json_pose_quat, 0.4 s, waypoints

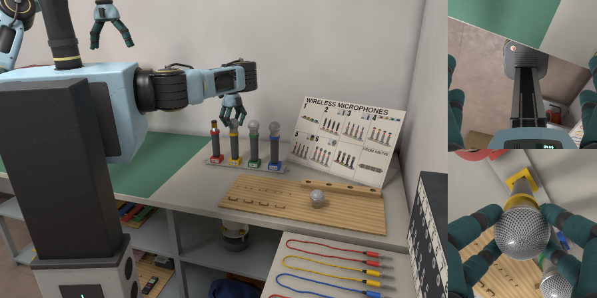R 574 -386 978, 0 -1 -100, 63 -77 1, 32, tips 19 -24 130, 19 24 131, -19 24 130, -19 -25 131. L 482 38 1338, 0 0 -100, 0 -100 0, 112, tips 19 66 131, 19 -66 131, -19 -66 131, -19 66 131. Base. Camera -741 -406 1441, 91 5 -40, 2 -100 -6
{"right": {"position": [0.574, -0.386, 0.978], "rotation": [0.003, 0.941, 0.337, 0.000], "gripper": 0.032, "thumb": [0.019, -0.024, 0.130], "index": [0.019, 0.024, 0.131], "middle": [-0.019, 0.024, 0.130], "ring": [-0.019, -0.025, 0.131]}, "left": {"position": [0.482, 0.038, 1.338], "rotation": [0.001, -1.000, 0.000, 0.001], "gripper": 0.112, "thumb": [0.019, 0.066, 0.131], "index": [0.019, -0.066, 0.131], "middle": [-0.019, -0.066, 0.131], "ring": [-0.019, 0.066, 0.131]}, "base": [0.000, 0.000, 0.000]}

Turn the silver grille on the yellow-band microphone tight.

{"right": {"position": [0.574, -0.385, 0.978], "rotation": [0.001, 0.992, -0.127, -0.002], "gripper": 0.018, "thumb": [0.018, -0.017, 0.128], "index": [0.019, 0.010, 0.127], "middle": [-0.019, 0.012, 0.128], "ring": [-0.019, -0.012, 0.127]}}
